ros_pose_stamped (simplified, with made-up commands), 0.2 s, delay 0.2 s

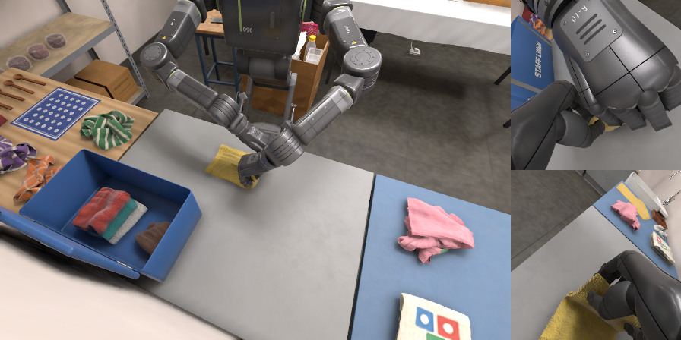R 479 116 849, 0 8 -100, 6 99 8, 3, tips 16 42 122, 20 61 126, 3 59 126, -13 54 122, -28 55 109. L 571 105 849, 0 8 -100, 6 100 8, 0, tips 16 -42 123, 21 -58 126, 4 -55 125, -13 -51 122, -28 -52 109. Base. Camera 964 209 1514, -53 -13 -84, -24 97 0
right_pose: {position: {x: 0.4791, y: 0.1160, z: 0.8488}, orientation: {x: 0.031, y: 0.999, z: 0.040, w: 0.001}}
right_gripper: {position: 0.0029}
right_thumb: {thumb_x: 0.0158, thumb_y: 0.0421, thumb_z: 0.1220}
right_index: {index_x: 0.0201, index_y: 0.0609, index_z: 0.1258}
right_middle: {middle_x: 0.0033, middle_y: 0.0592, middle_z: 0.1256}
right_ring: {ring_x: -0.0130, ring_y: 0.0536, ring_z: 0.1221}
right_little: {little_x: -0.0277, little_y: 0.0554, little_z: 0.1091}
left_pose: {position: {x: 0.5709, y: 0.1050, z: 0.8487}, orientation: {x: 0.029, y: 0.999, z: 0.041, w: 0.001}}
left_gripper: {position: 0.0000}
left_thumb: {thumb_x: 0.0159, thumb_y: -0.0424, thumb_z: 0.1229}
left_index: {index_x: 0.0206, index_y: -0.0583, index_z: 0.1260}
left_middle: {middle_x: 0.0035, middle_y: -0.0546, middle_z: 0.1249}
left_ring: {ring_x: -0.0126, ring_y: -0.0506, ring_z: 0.1215}
left_little: {little_x: -0.0279, little_y: -0.0524, little_z: 0.1094}
base: {forward: 0.0000, left: 0.0000, turn_left: 0.000}

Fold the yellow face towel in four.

right_pose: {position: {x: 0.4735, y: 0.0828, z: 0.8558}, orientation: {x: 0.039, y: 0.997, z: 0.071, w: 0.001}}
right_gripper: {position: 0.0000}
right_thumb: {thumb_x: 0.0178, thumb_y: 0.0596, thumb_z: 0.1144}
right_index: {index_x: 0.0198, index_y: 0.0448, index_z: 0.1198}
right_middle: {middle_x: 0.0040, middle_y: 0.0514, middle_z: 0.1223}
right_ring: {ring_x: -0.0128, ring_y: 0.0527, ring_z: 0.1217}
right_little: {little_x: -0.0276, little_y: 0.0557, little_z: 0.1091}
left_pose: {position: {x: 0.5660, y: 0.0689, z: 0.8569}, orientation: {x: 0.038, y: 0.997, z: 0.072, w: 0.003}}
left_thumb: {thumb_x: 0.0177, thumb_y: -0.0630, thumb_z: 0.1136}
left_index: {index_x: 0.0196, index_y: -0.0420, index_z: 0.1198}
left_middle: {middle_x: 0.0045, middle_y: -0.0486, middle_z: 0.1219}
left_ring: {ring_x: -0.0126, ring_y: -0.0501, ring_z: 0.1215}
left_little: {little_x: -0.0279, little_y: -0.0519, little_z: 0.1094}
